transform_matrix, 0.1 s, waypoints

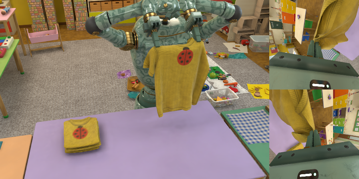R 514 -179 1233, 76 1 -65, 65 0 76, 2. L 515 24 1238, 76 0 -64, -64 -2 -76, 3. Base. Camera 1509 -517 1683, -81 19 -55, 23 97 -1
right matrix: -0.004 0.650 0.760 0.514 1.000 0.000 0.005 -0.179 0.003 0.760 -0.650 1.233; gripper: 0.002
left matrix: 0.007 -0.645 0.765 0.515 -1.000 -0.016 -0.004 0.024 0.015 -0.764 -0.645 1.238; gripper: 0.003
base: 0.000 0.000 0.000

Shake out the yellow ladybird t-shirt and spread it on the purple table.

right matrix: -0.005 0.655 0.756 0.514 1.000 0.003 0.004 -0.179 0.001 0.756 -0.655 1.233; gripper: 0.000
left matrix: 0.005 -0.647 0.762 0.516 -1.000 -0.013 -0.004 0.025 0.013 -0.762 -0.647 1.237; gripper: 0.000
